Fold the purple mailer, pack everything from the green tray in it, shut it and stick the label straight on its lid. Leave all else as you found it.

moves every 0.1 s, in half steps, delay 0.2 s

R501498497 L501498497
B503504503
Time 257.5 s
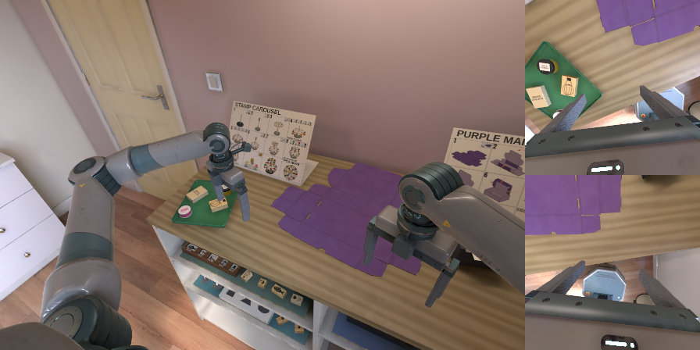C539 R559649333500600500567500426128e592593255 L460664412500600500568500426128e378608392

B509513509
B518526517
B526538524
B531546530
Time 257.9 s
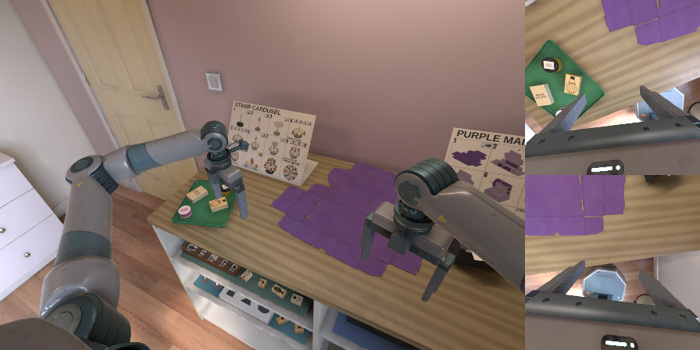C539 R558648335500600500568500427128e592593259 L458663414500600500568500427128e376608394

B532548531
B530545530
R498494489 B525537525
B518526518
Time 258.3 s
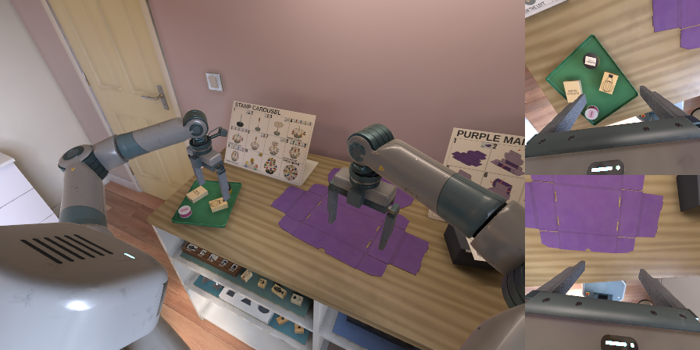C539 R546649367500600499574500433128e586593292 L440665437500600499574500433128e360608409

B509513509
L504492491
hold
hold
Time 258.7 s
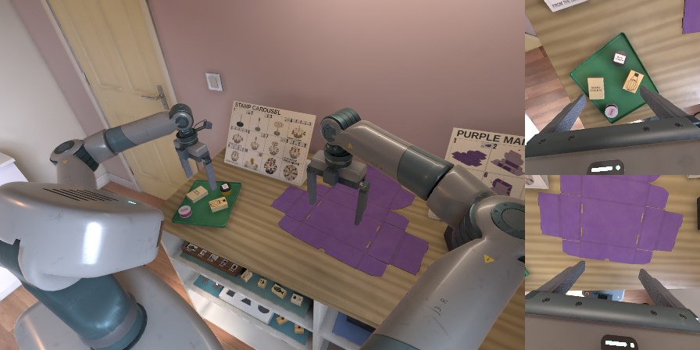C539 R536649387500600499578499437128e581593314 L426665451500600499578499437128e348607418

hold
hold
hold
hold
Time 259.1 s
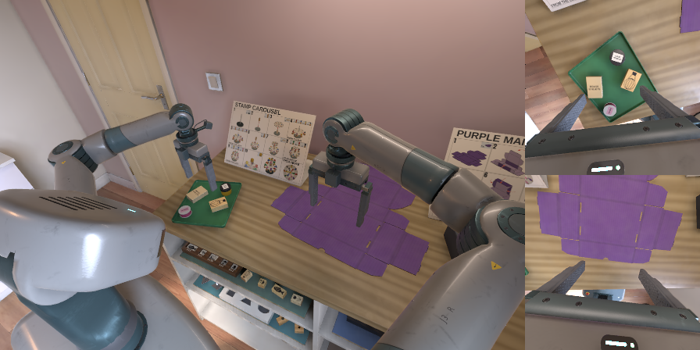C539 R537649386500600500577500437128e581593314 L427664450500600500578500437128e349608418

hold
R501508487502526499500 L542496485498500497500
R500518481503552501492 L585498477496500493488
R502528473503574501500 L621500470492500491500
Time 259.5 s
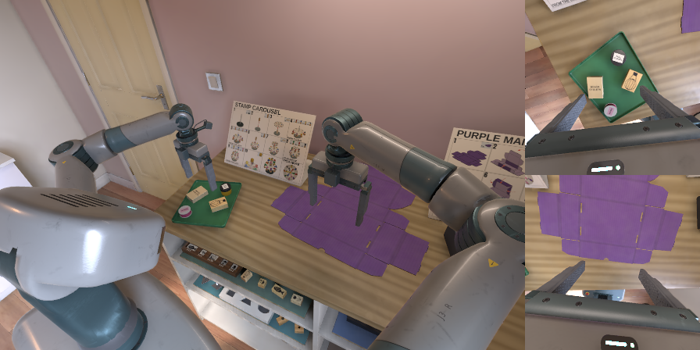C539 R537649386500600500577500437128e581593314 L427664450500600500578500437128e348608418

R504530469503584501492 L637498465492500491483
R503530467504588502500 L639498461491498489500
R500528467503588501492 L641498460492498488488e603498539
R500530467503588501500 L641498460492498488500e603496534
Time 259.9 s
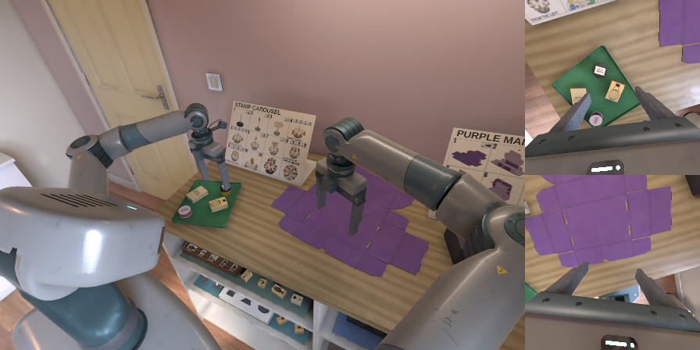C539 R537653382500600501549501413112e583594311 L444664446504600496578494437105e358607423

R500530467503588501492 L642498462492500488489e608494531
R501530468504588500500 L642496462492500488500
R502530470506590501492 L642496462492500488488
R502530473506590501500e511504484 L642496462491500487500
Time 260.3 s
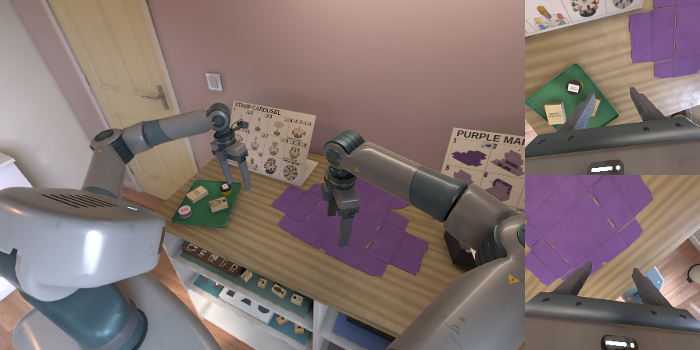C539 R537658378501600502504502400096e586595307 L466664441510599492577487438082e374607429

R500532474504588502492 L642498462491500487489
R500544474503576501500 L642498462491500487500
R502560473503562501496 L642498462492500488488
R500588478503540501500 L642498462492498488500
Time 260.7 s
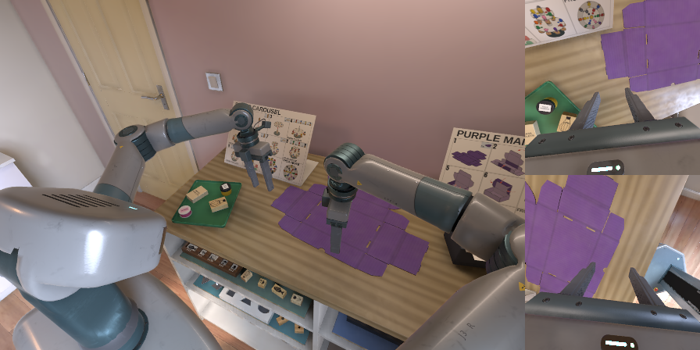C539 R537663374502600504458505410080e588596304 L488664435516598487576479439059e391607432

R500602486 L641498460492498488489e618506496
R498586489 L641498460492498488500
L642498462492500488488
R500520496 L640498463492500488500
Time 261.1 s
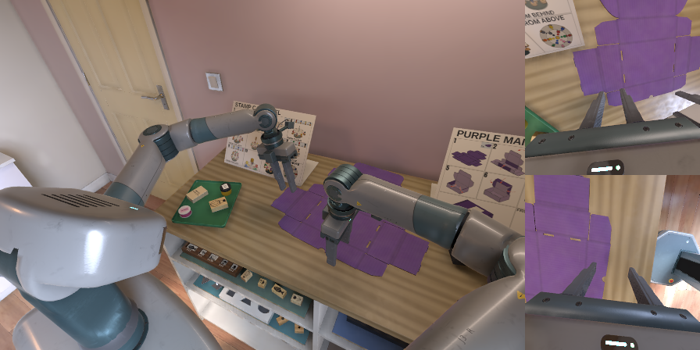C539 R538676371503600505439506421076e589602303 L510664430522596482575472440036e408609433

R499504498500500500500 L640500463492500488489
L637508462491498487500
L629524465491498487487e608526469
L600562472
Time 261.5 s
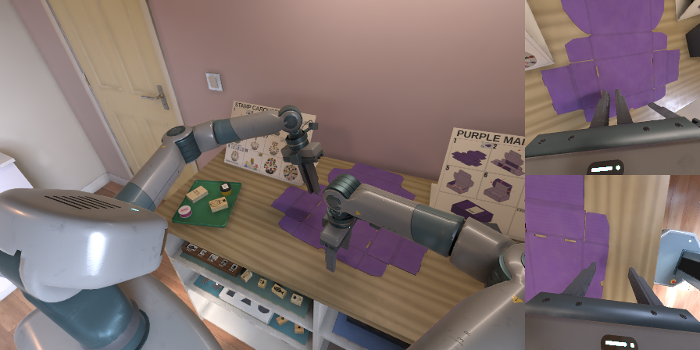C539 R538680371503600505438506421076e590606303 L531664425527594478574465442013e427610431

L566594481
L534608490
L514602496
L503588498
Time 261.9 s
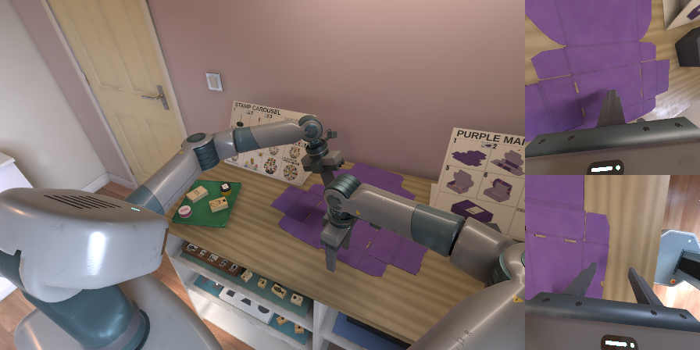C539 R538680371503600504438505421076e590606303 L547674421531592475572460444000e441615426

L499574498
L499550498
hold
hold
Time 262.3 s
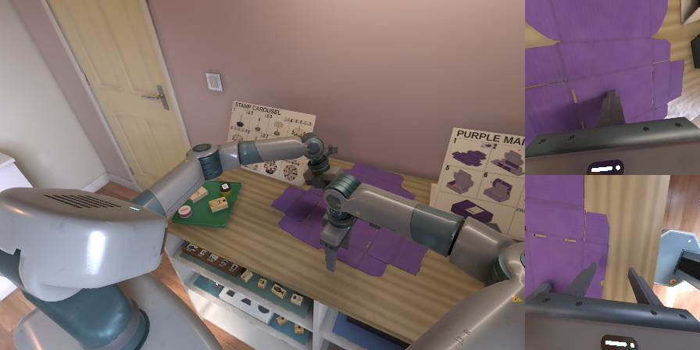C539 R537680371503600504438505421076e590606303 L548688421532591475572460444000e442624425

hold
hold
R500500500 L500512496
R500502500 L500510493
L497508476
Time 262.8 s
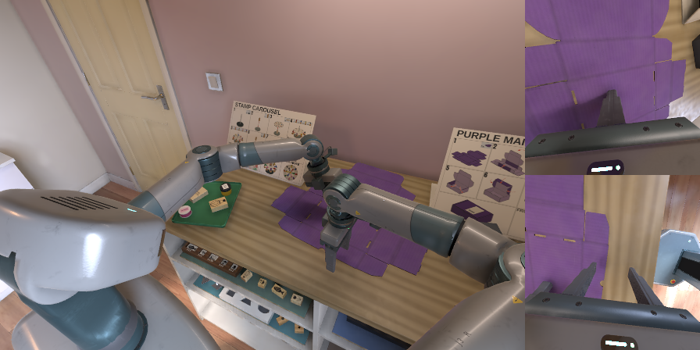C539 R537680371503600505438506421076e590606303 L548688421532591475572459444000e442625425

R499502498 L492510458e494500502
R499502498 L488510444
L484510437
R499502498 L481510434
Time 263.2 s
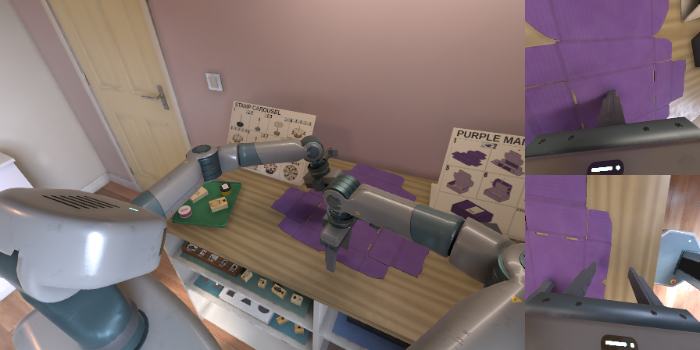C539 R538681371503600504438505421076e590607303 L548688418533591476572459444000e442625425

R499502498 L482510438
hold
L491510475
R500500500 L495510492
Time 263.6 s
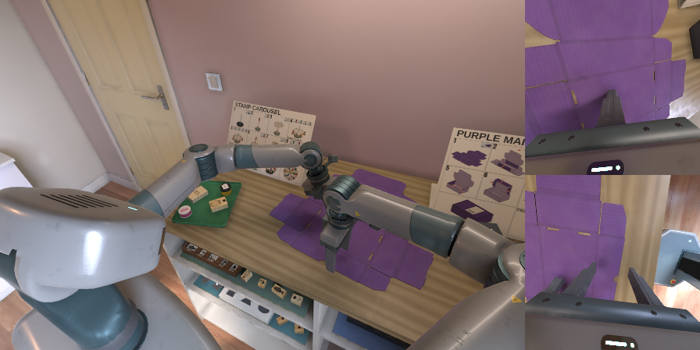C539 R537681371503600505438505421076e590607303 L546688409533591476572459444000e439625426

hold
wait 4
R499498498
hold
hold
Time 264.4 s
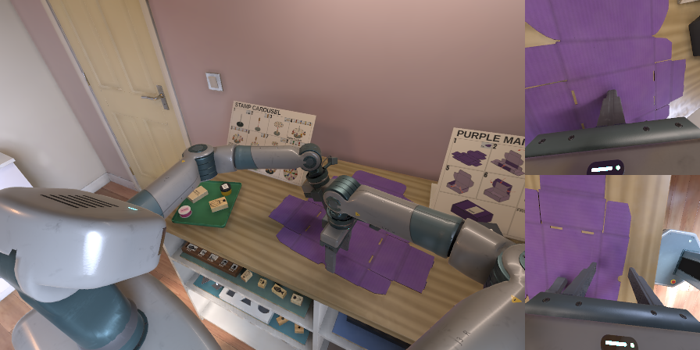C539 R537682371503600505438505421076e590607303 L546688407533591475572459444000e439625426

R502526499 L500520496
R503550501 L501530494
R503554501 L501532494
R505536504
R510516512
R518504521
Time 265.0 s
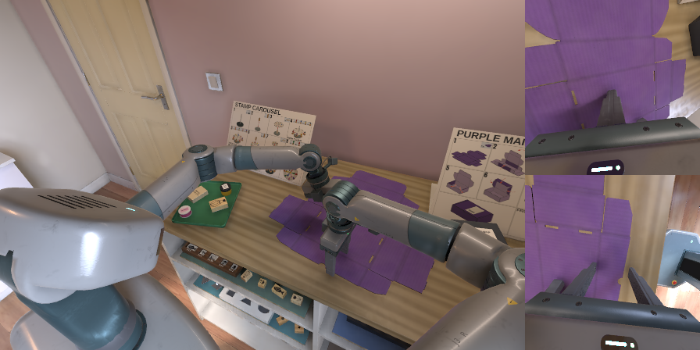C539 R538687371503600504438505421076e590610303 L546688407533591476572459444000e439625426

R518500521
R515498516
R510494512
R506486510
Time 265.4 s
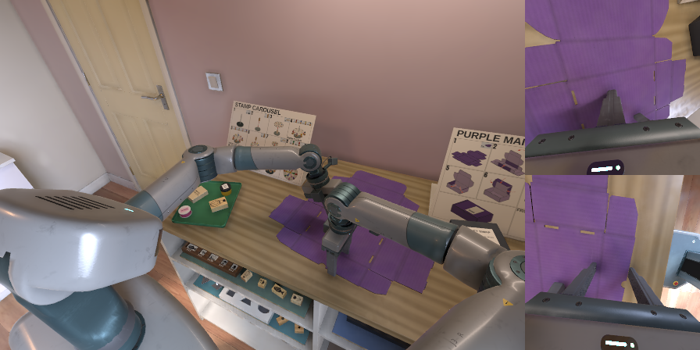C539 R539689373503600504438505421077e589612304 L546688407533591476572459444000e439625426

R506478510
R506470510
R510462515
R512456519e498468501
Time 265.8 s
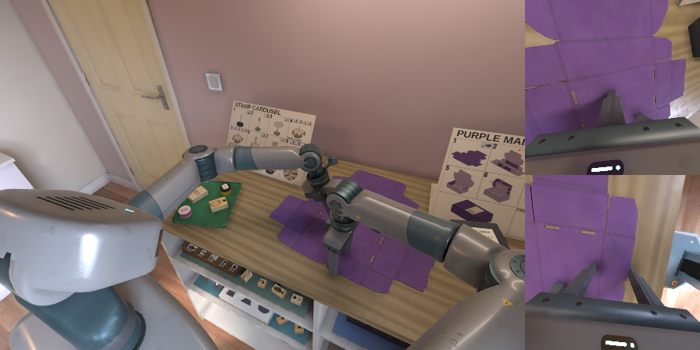C539 R540688373503600503439504421077e589611304 L546688408533591476572459444000e439625426

R517452523
R515456519
R518456521
R524460527
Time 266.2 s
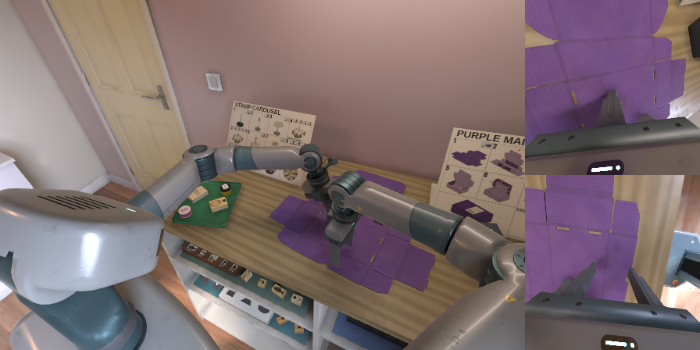C539 R541682376503600504439505421076e589607304 L547688408533591476572459444000e439625426

R529466534
R532472539
R531480537507500503500
R528486532513500509492
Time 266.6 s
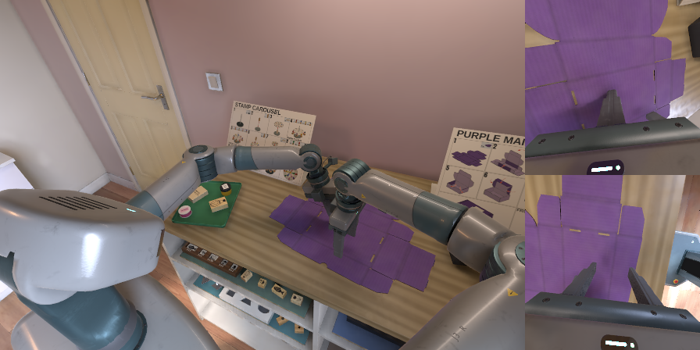C539 R545676380503600504438505421076e588604305 L547688408533591476572459444000e439625426

R527496530520502513500
R529508531527502516490
R527524530531502518500
R524538527532502520488
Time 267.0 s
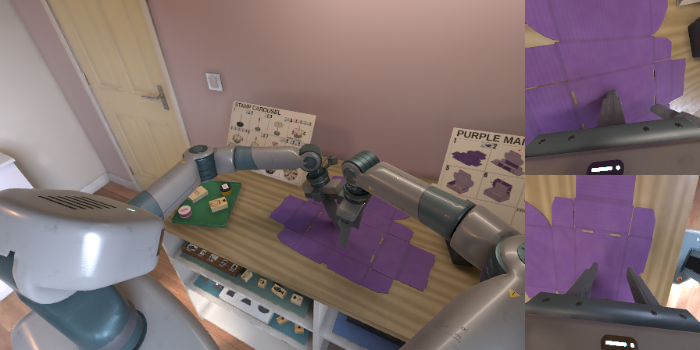C539 R549673385500600509438507422068e589604304 L547688408534591476572459444000e439625426

R516548518529502519500
R511550510524502515494
R506542506516500511500
R504532507
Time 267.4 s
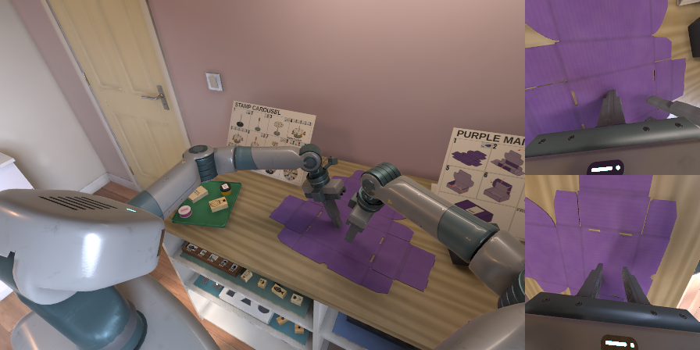C539 R553678390490596525436513424046e594612295 L547688408533591476572459444000e439625426

hold
hold
hold
hold
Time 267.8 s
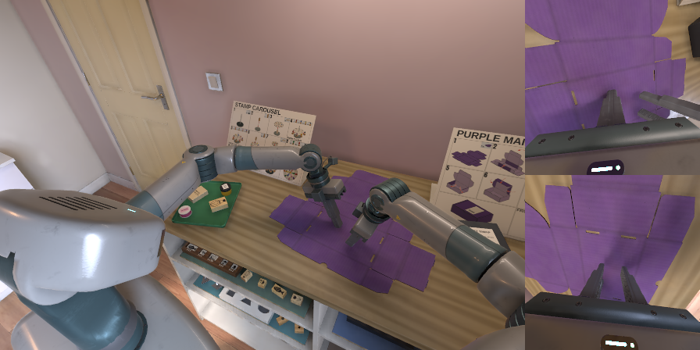C539 R554684391485594531436515425040e595618291 L547688408533591476572459444000e439625426

hold
R479496471488500493500 L498532494
R457492444476498485514 L500536496
R438488421467496478500e482448547 L501536494
R432490413463496476527
